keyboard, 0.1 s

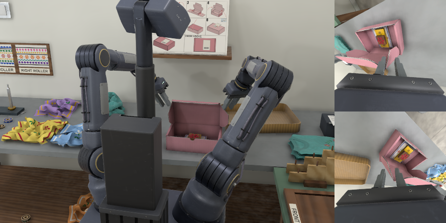R 252 599 1463, -33 88 35, -86 -13 -50, 26. L -15 603 1512, 48 86 17, -79 33 52, 24. Base. Camera 801, 0 39 92, 100 1 0

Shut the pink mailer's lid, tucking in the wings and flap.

R> a2 f6 w3 q1 l1 L> d4 f6 w2
